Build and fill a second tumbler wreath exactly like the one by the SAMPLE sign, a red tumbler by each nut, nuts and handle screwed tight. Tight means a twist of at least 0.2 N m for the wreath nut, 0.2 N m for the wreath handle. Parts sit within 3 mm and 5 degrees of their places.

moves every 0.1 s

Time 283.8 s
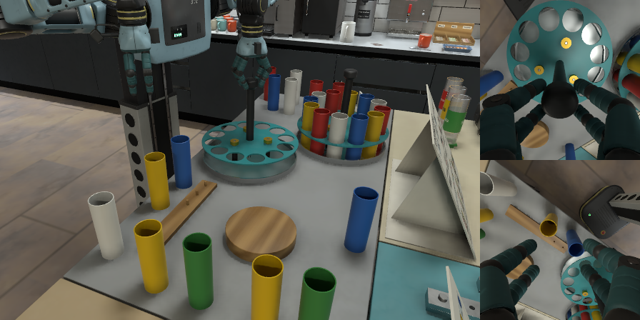C530 R443567453500600500475500597054t518465631i519535631m481535631r481465631e369531461 L509583511500600500592500540029t519523631i519478631m481476631r481523631e537516581

Lt500494500i500505500m500506500r500494500
Lt500497499i500505499m500505499r500495499
Lt500492497i500515495m500514495r500487495
L499499501500503500500t500488495i500521492m500520492r500480492
L499499501500522500500t500489496i500518493m500517493r500483493
L500499501500543500500t500491496m500515494r500484494
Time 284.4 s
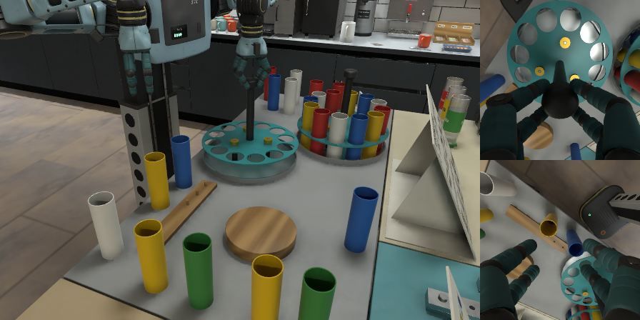C530 R443567453500600500475500597054t518465631i519535631m481535631r481465631e369531461 L509584511500600500596500529022t519519630i519480631m481481630r481519630e537517581

L500499502500560500500t499491497
L500499502500566500500t499490496i500519492m500517493r500482493
L500499502500568500500t499487495i500523490m500520491r500479491
L500499501500569500500t499485494i500526488m500523489r500476489
L500499502500569500500r500476489
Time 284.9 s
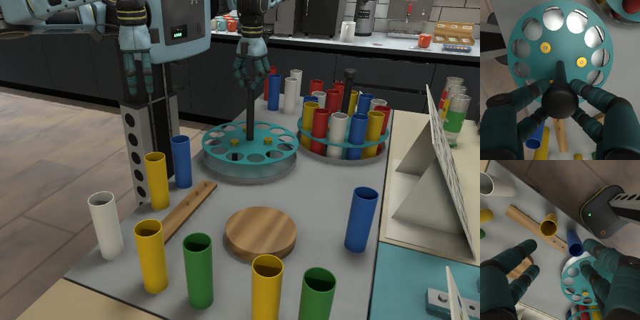C530 R443567453500600500475500597054t518465631i519535631m481535631r481465631e369531461 L509584511500600500580500440021t519518630i519481631m481482630r481519630e539521581

L500499501500569500500m500524489
L500499502499569500500i500526488r500476489
L500499501499569500500e501505499
L500499501499569500500
L500499501500569500500
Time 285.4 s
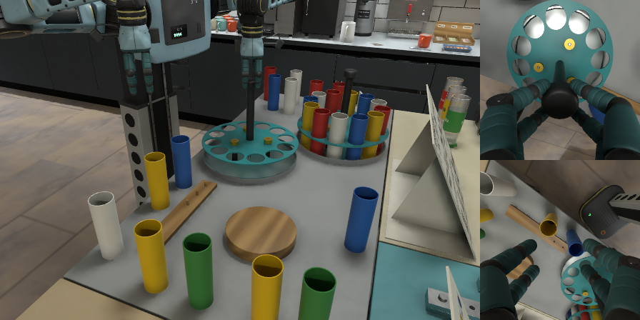C530 R443567453500600500475500597054t518465631i519535631m481535631r481465631e369530461 L509584511500600500503500400021t519518630i519481630m481482630r481518630e539524581

L500499501500569500500
L500499501500570500500
L500499501499570500500
L500499501499569500500
L500499501499569500500
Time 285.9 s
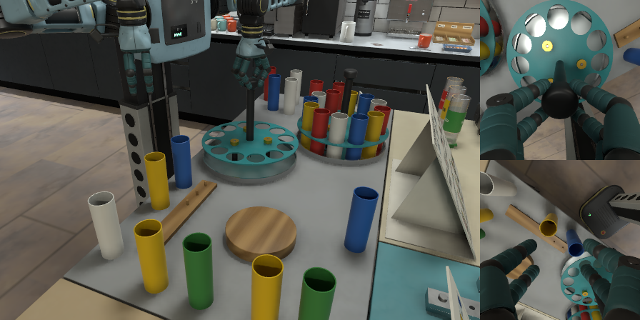C530 R443567453500600500475500597054t518465631i519535631m481535631r481465631e369530461 L509584511500600500413500451021t519518630i519481630m481482630r481518630e540527581

L500499501500569500500
L500499501500569500500
L500499501500569500500
L500499501500569500500
L500499501500569500500
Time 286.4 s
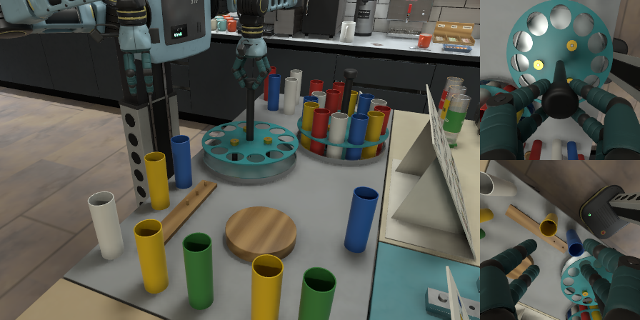C530 R443567453500600500475500597054t518465631i519535631m481535631r481465631e369530461 L509584511500600500411500546021t519519630i519481630m481482630r481519630e540530581

L499499501500569500500e500501500
L499499501500569500500
L499499501500569500500
L499499501500566500500
L499499501500547500500
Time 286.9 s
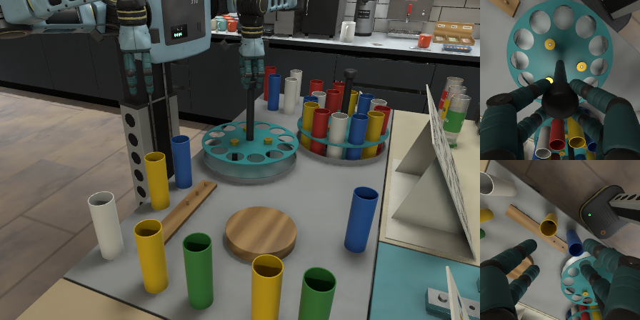C530 R443567453500600500475500597054t518465631i519535631m481535631r481465631e369530461 L509584511500600500480500598021t519519630i519481630m481482630r481519630e540531580

L500498501500526500500
hold
Lt499488496i500523490m500520492r500479491
Lt499486495i500525488m500522490r500476489
Lt499485494i500526487m500523489r500475488
Lt500492498i500514495m500512496r500487496
Lt500500499i500499500m500499500r500501500
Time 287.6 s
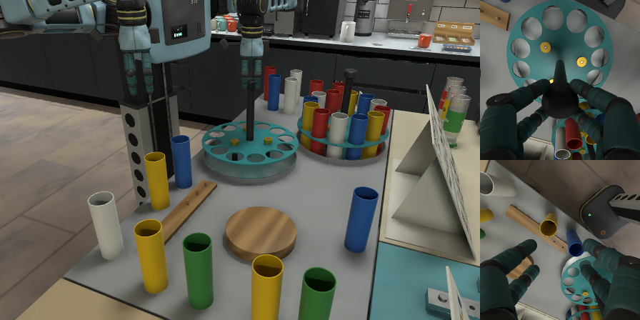C530 R443567453500600500475500597054t518465631i519535631m481535631r481465631e369530461 L509584511500600500502500600022t519519630i519481630m481481630r481519631e540531580

Lt500502500i500498500m500498500r500502500
L499499502t500504500i500496500m500496500r500504500
Lt500506500i500493500m500493500r500506500
Lt499507501i500493500m500492500r500507500
Lt499505501i500495500m500495500r500505500
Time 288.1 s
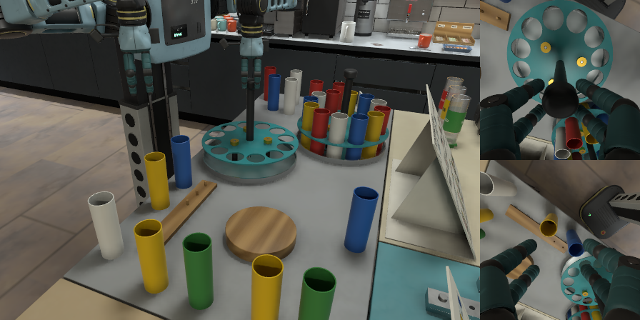C530 R443567453500600500475500597054t518465631i519535631m481535631r481465631e369530461 L509584511500600500502500600038t519527631i519473631m481474631r481527631e540531580

hold
L500500502500488500500
L500500501500467500500
L500499501500447500500
L500499501499436500500
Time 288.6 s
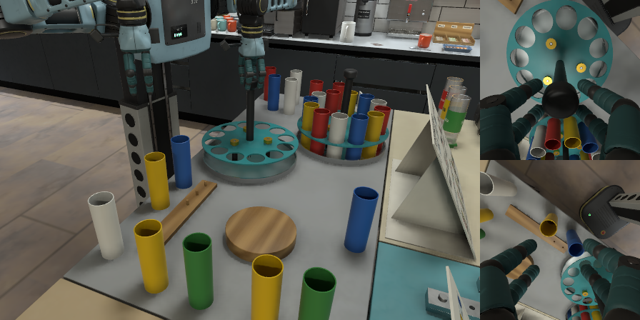C530 R443567453500600500475500597054t518465631i519535631m481535631r481465631e369530461 L509584510500600500465500594040t518528631i519472631m481472631r481528631e540531580

L500499502499432500500
L500500502499431500500
L500500502500431500500e499493500
L499500502500431500500
L499499501500431500500
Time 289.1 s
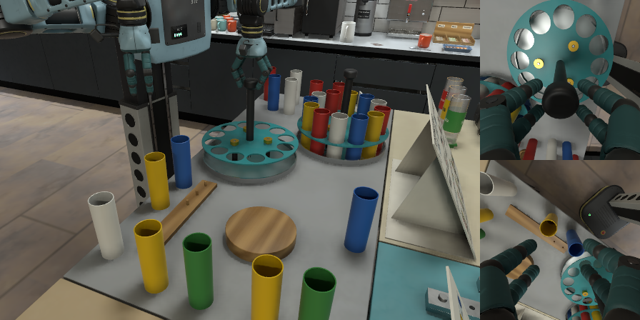C530 R443567453500600500475500597054t518465631i519535631m481535631r481465631e369530461 L509584511500600500403500522040t518528631i519472631m481472631r481528631e540529580

L499499501499431500500
L500499501499431500500
L500499502499431500500
L500499502500431500500
L500499502500431500500
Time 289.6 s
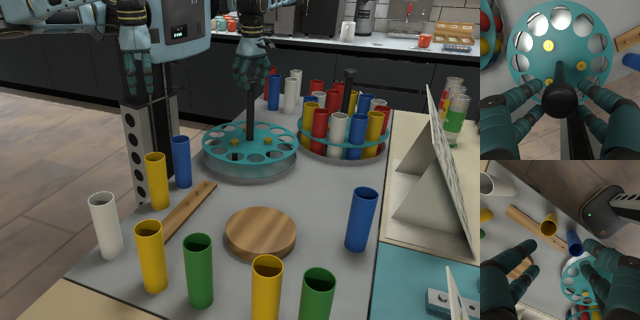C530 R443567453500600500475500597054t518465631i519535631m481535631r481465631e369530461 L509584511500600500428500431040t518528631i519472631m481472631r481528631e540527581

L500500502500431500500
L500500502500431500500
L499500502500431500500e498491500
L500499501500431500500
L499499501500431500500
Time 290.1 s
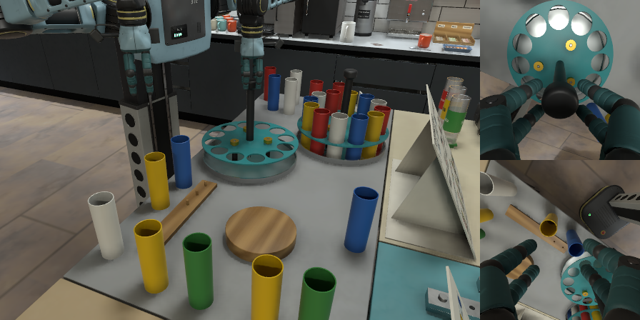C530 R443567453500600500475500597054t518465631i519535631m481535631r481465631e369530461 L509584511500600500509500400040t518528631i519472631m481472631r481528631e539524581

L500499501500431500500
L500500501500431500500
L500499502500431500500
L500499502500431500500
L499499502500431500500
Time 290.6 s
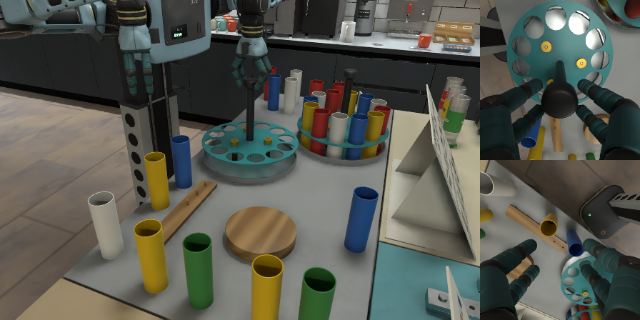C530 R443567453500600500475500597054t518465631i519535631m481535631r481465631e369530461 L509584511500600500592500462040t518528631i519472631m481472631r481528631e539521581

L499500501500431500500
L500500501500431500500
L500500501499442500500e497490500
L500499502499463500500
hold
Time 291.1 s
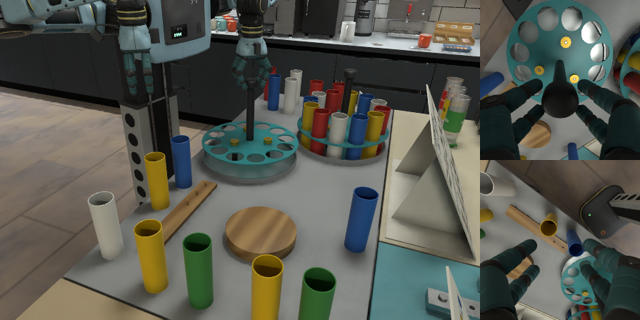C530 R443567453500600500475500597054t518465631i519535631m481535631r481465631e369530461 L509584510500600500592500540040t518528631i519472631m481472631r481528631e537517581

hold
hold
hold
Lt500494500i500505500m500505500r500495500
Lt500497500i500504500m500504500r500496500
Lt500488496i500519495m500518495r500481495
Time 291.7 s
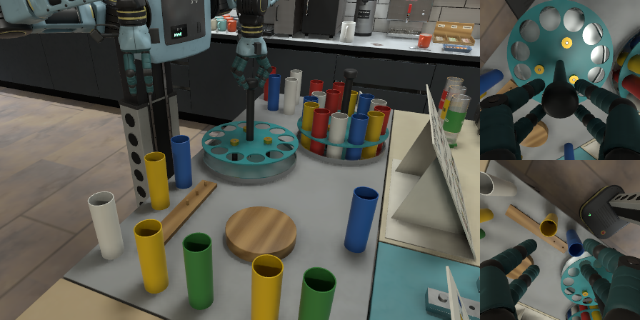C530 R443567453500600500475500597054t518465631i519535631m481535631r481465631e369530461 L509584511500600500591500542034t518525631i519475631m481475631r481526631e537517581

Lt500495500i500504500m500504500r500496500
Li500503501m500499501r500497501
Lt500493499i500512497m500512497r500488497
Lt500483493i500527488m500527488r500473488
Lt500476488i500537479m500537479r500464479
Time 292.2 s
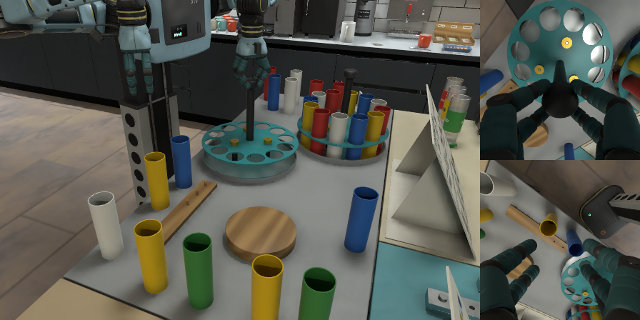C530 R443567453500600500475500597054t518465631i519535631m481535631r481465631e369530461 L509584511500600500591500541021t519519630i519482630m481482630r481518630e537517581

L500500501500504500500t500483492i500528485m500528486r500472485
L500500501500522500500t500489496i500520491m500519492r500480491
L500500501500543500500t499490496i500519492m500518492r500481492
L500500502500560500500
L500500502500567500500t499488496i500522490m500521491r500478490
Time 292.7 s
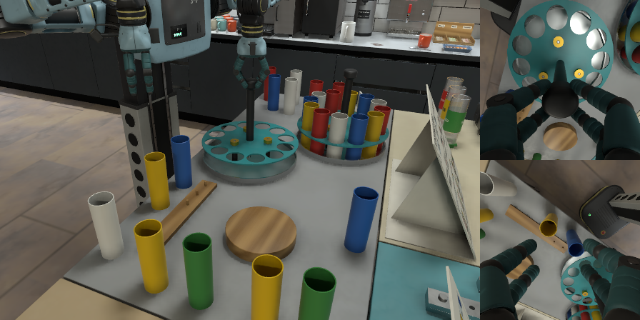C530 R443567453500600500475500597054t518465631i519535631m481535631r481465631e369530461 L509584511500600500600500495021t519519629i519482630m481482630r481519630e538519581

L500500501500569499500t500486494i500525488m500524489r500475488
L500500501500569499500t500483493i500528486m500527486r500472486
L500500501500570499500
L500500501500570500500t499484494
L500500501500569500500m500526487
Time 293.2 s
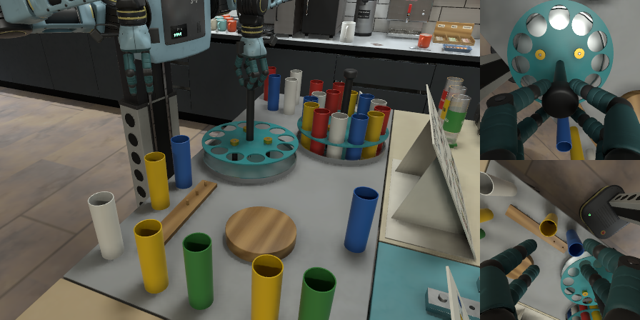C530 R443567453500600500475500597054t518465631i519535631m481535631r481465631e369530461 L509584511500600500550500413020t519518629i519482630m481483629r481518630e539523581

L500500501500569500500
L500500501500569500500
L500500501500569500500
L500500501499569500500
L500500501499570500500e501503501
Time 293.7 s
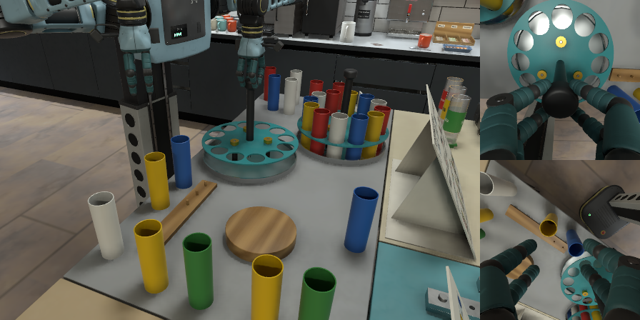C530 R443567453500600500475500597054t518465631i519535631m481535631r481465631e369530461 L509584511500600500455500411020t519518629i519482630m481483630r481518630e540526581

L500500501499570500500
L500500501500570500500
L500500501500569500500
L499500501500569500500
L499500501499569500500
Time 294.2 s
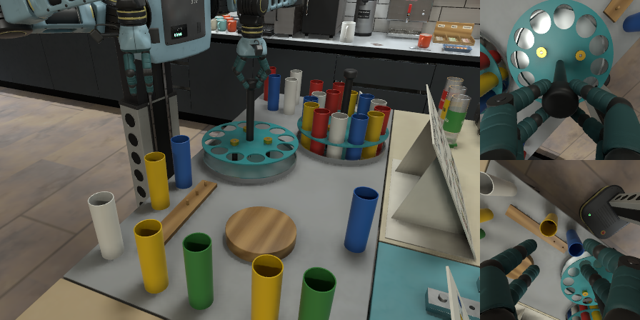C530 R443567453500600500475500597054t518465631i519535631m481535631r481465631e369530461 L509584511500600500401500489020t519518629i519482630m481483630r481518630e540528580

L499500501499569500500
L499500501500569500500
L499500501500570500500
L499500501500570500500
L499500501500570500500
